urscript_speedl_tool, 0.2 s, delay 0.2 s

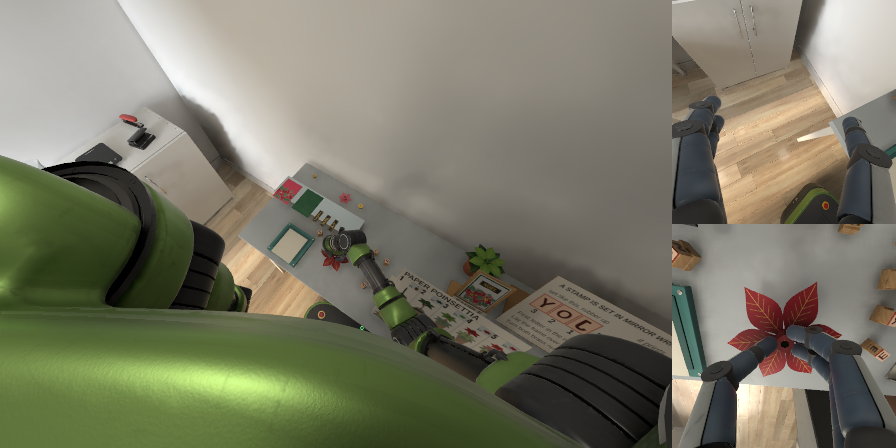R -4 932 293, 3 100 -2, 94 -3 -34, 12, tips 0 -16 145, 12 11 146, -12 15 147. L -620 743 263, -29 71 64, 90 -3 44, 126, tips 0 75 145, 12 -74 147, -12 -74 147. Base. Camera 1013, 0 90 43, 100 0 0

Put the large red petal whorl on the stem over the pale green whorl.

speedl(in_tool([0.060, 0.124, -0.159, 0.02, 0.03, 0.36]), a=5) # right
rq_move(255) # right
set_thumb([0.000, 0.000, 0.000]) # right
set_index([0.000, 0.000, 0.000]) # right
set_middle([0.000, 0.000, 0.000]) # right
speedl(in_tool([0.000, 0.000, 0.000, 0.00, 0.00, 0.00]), a=5) # left
rq_move(0) # left
set_thumb([0.000, 0.000, 0.000]) # left
set_index([0.000, 0.000, 0.000]) # left
set_middle([0.000, 0.000, 0.000]) # left
set_base([0.000, 0.000, 0.00])
